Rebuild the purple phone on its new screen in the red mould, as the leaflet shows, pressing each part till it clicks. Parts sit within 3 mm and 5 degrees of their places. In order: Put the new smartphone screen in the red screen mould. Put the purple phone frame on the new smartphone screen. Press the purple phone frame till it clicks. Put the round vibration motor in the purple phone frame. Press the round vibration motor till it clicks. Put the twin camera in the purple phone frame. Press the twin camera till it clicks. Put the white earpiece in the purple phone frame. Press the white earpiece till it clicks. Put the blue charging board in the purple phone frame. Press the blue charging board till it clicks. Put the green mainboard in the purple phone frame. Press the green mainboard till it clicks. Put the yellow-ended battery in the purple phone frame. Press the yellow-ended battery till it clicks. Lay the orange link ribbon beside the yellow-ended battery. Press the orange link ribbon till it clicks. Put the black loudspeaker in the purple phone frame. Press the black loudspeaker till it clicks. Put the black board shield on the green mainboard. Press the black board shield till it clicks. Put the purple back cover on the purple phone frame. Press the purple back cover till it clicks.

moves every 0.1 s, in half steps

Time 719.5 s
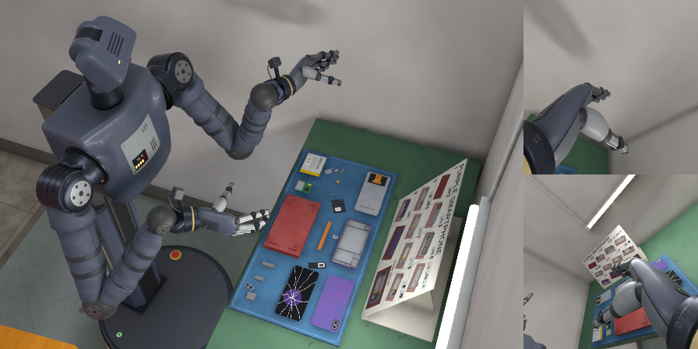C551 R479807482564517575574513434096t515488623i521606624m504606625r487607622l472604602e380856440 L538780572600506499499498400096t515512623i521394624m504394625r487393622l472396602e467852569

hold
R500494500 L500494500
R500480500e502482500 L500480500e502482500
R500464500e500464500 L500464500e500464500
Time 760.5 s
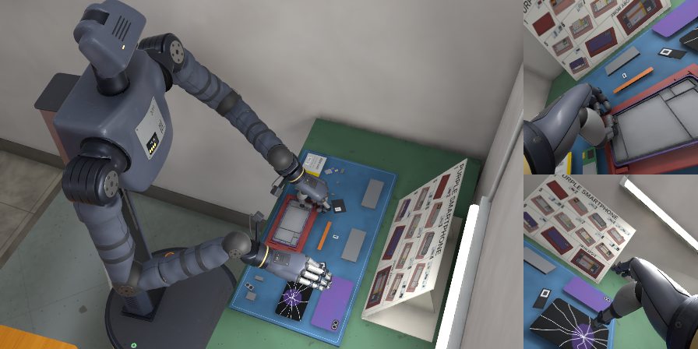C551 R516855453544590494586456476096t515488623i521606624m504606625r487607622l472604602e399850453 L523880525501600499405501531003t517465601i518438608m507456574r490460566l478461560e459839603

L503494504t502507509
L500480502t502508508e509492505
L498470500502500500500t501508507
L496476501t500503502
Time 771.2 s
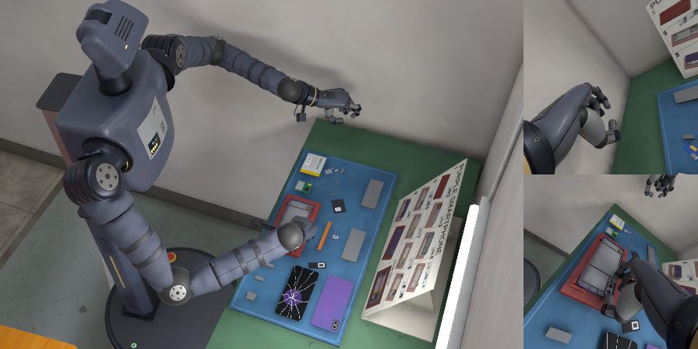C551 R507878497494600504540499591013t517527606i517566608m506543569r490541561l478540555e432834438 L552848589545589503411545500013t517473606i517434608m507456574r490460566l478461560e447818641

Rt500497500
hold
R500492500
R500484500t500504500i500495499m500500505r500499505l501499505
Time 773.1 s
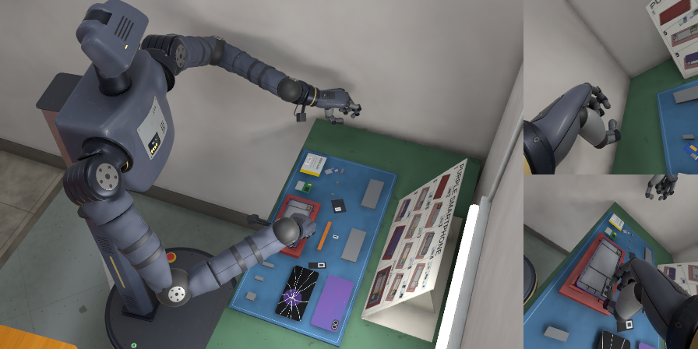C551 R508876497499600500540500592000t518536606i519558608m506543574r490540567l479539560e432834437 L552848589545589503411545500013t517473606i517434608m507456574r490460566l478461560e447818641

R500526500l500500499
R500520500
R500520498
R500528498r500500499
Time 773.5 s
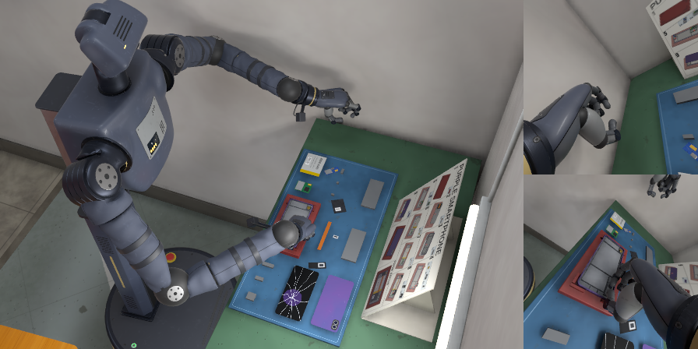C551 R508878497501600501540499592000t517536605i519557606m506543574r490540567l478539559e431834437 L552848589546589503411546500013t517473606i517434608m507456574r490460566l478461560e447818641

R498534498t500505499i500496499m500500498r500500498l501500499
R497538496t501510496i501492497m500500497r500500497l501500497
R497538494t502514494i502488495m500500497r500500497
R495532493i502489496m500500497r500500497l501500497
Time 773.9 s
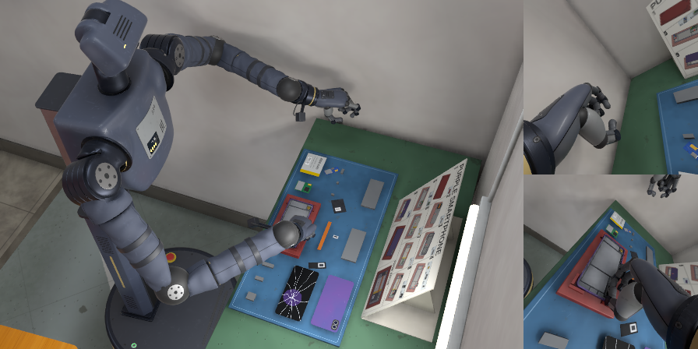C551 R509880498501600501540499591000t518542601i520554602m506543571r490540563l479539557e431835438 L552848589546589503411546500013t517473606i517434608m507456574r490460566l478461560e447818641

R495514491t502509497i501491498m500500497r500500497
R495494491t502508498i501492499m500500497r500500497l500500498
R495478493t501506498i500493499m500500497r500500497l500500498
R495468497500500502500t500503499i498497500m500500497r500500497l500500498
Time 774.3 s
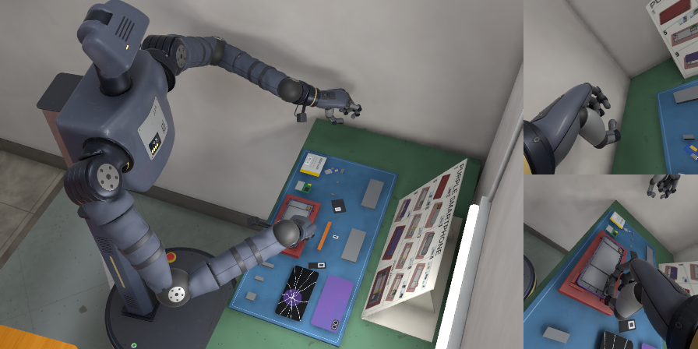C551 R508877496500600500540500592000t518542604i520552605m506543567r490540560l479539554e431834437 L553849589545589503411545500013t517473606i517434608m507456574r490460566l478461560e447818641

R496474501t500494503i498506503m500500506r500500505l500500504
R498488500i498506503m500500504
R500498500i499505502r499501504
Rm500500502r500500502l500500502
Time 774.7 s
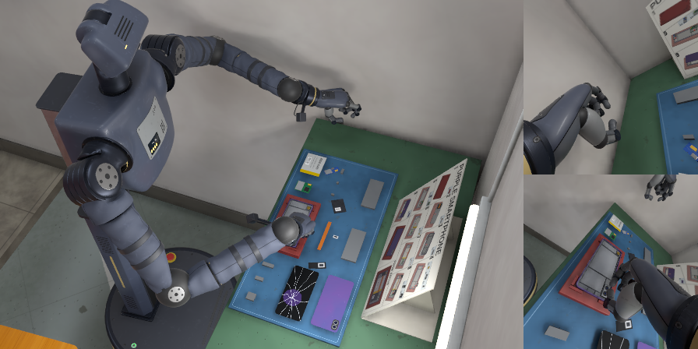C551 R507874497499600500540500592000t518537606i518558608m506543571r490540565l479539558e432834436 L552848589545589503411545500013t517473606i517434608m507456574r490460566l478461560e447818641

Rm500500502r500500502l500500502
Rm500500502
Rm500500502
hold
hold
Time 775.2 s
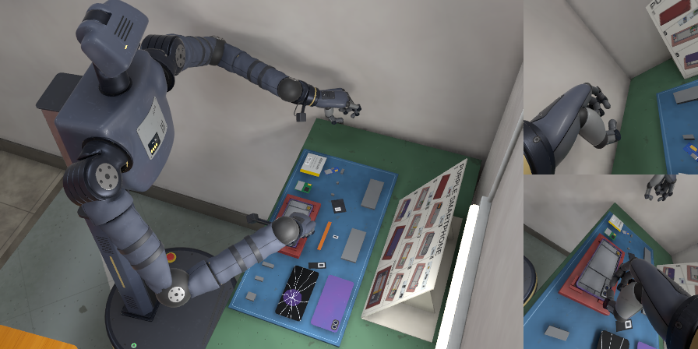C551 R507874497499600500540500592000t518536607i518558608m507543574r490540566l479539560e432834436 L552848589545589503411545500013t517473606i517434608m507456574r490460566l478461560e447818641

R512498502503500491500t500498500i500501500
R525496504503502483500
R535494507504502475500
R544492509506502471500
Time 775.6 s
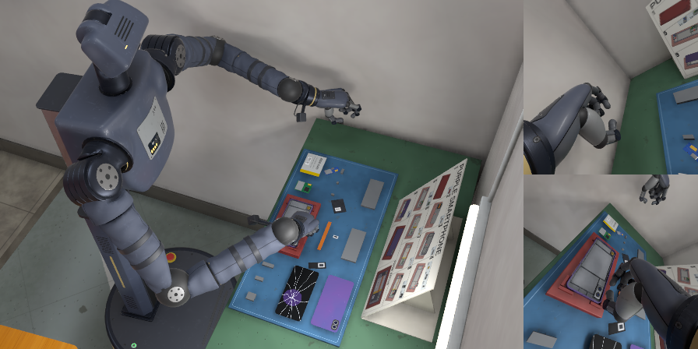C551 R513873497510599502541494591002t518534607i518559608m507543575r490540566l479539560e431834437 L552848589545589503411545500013t517473606i517434608m507456574r490460566l478461560e447818641

R561494513506504475500
R575498517506504485500
R580502518501504504500
R575508517495504521500
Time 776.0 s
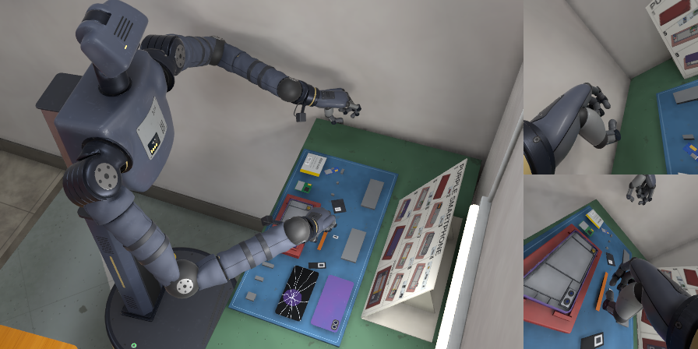C551 R528873501519598505542487590002t518534607i518559608m507543575r490540566l479539560e439832444 L552848589545589503411545500013t517473606i517434608m507456574r490460566l478461560e447818641

R565510514494504527500
R550512510494502527500
R529522506495502519500
R514530502497502509500
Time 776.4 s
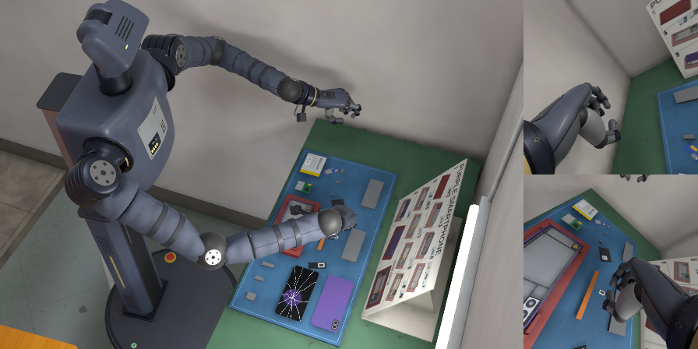C551 R538876503501600501545499589002t518534607i518559608m507543575r490540566l479539560e455821456 L553848589545589503411545500013t517473606i517434608m507456574r490460566l478461560e447818641

R504524499
hold
hold
hold
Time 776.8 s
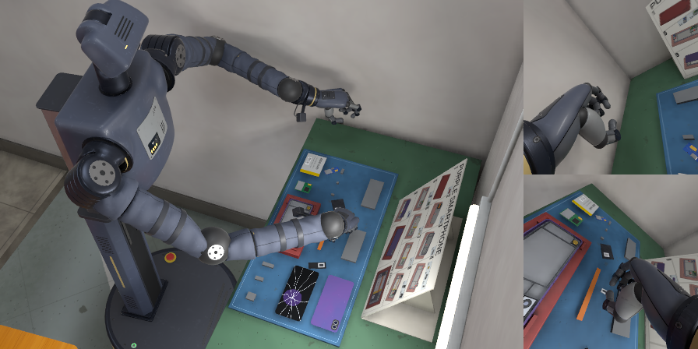C551 R539879503500600500545500589002t518534607i518559608m507543575r490540566l479539560e456821458 L552848589545589503411545500013t517473606i517434608m507456574r490460566l478461560e447818641

hold
R498506498504504497500
R496512499510508496500
R496514499511510494500
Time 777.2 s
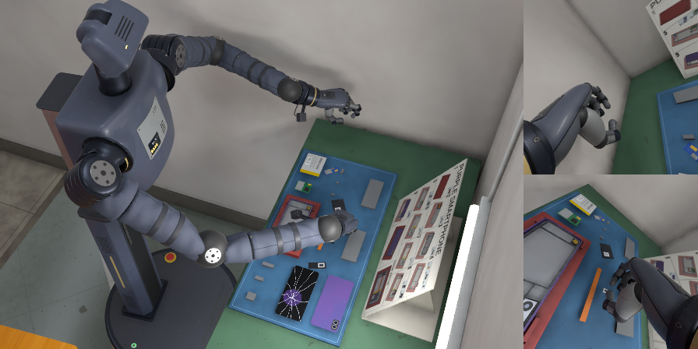C551 R538881503502600505549495587002t518534607i518559608m507543575r490540566l479539560e454823457 L552848589545589503411545500013t517473606i517434608m507456574r490460566l478461560e447818641

R498514498511510494500
R496518499508506497500
R498516500
R500512500
